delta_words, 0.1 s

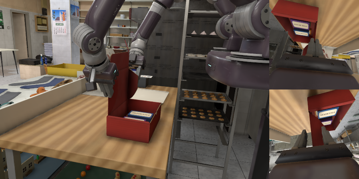R -13 186 879, -17 80 -57, 96 0 -30, 50. L -82 186 674, 18 80 57, -95 -1 30, 4. Base. Camera 347, 1 25 97, 100 -4 0

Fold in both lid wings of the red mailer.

R left 3 away 1 tipaway 0 close 40 L left 2 down 1 away 1 tipaway 0 close 4 B500500500
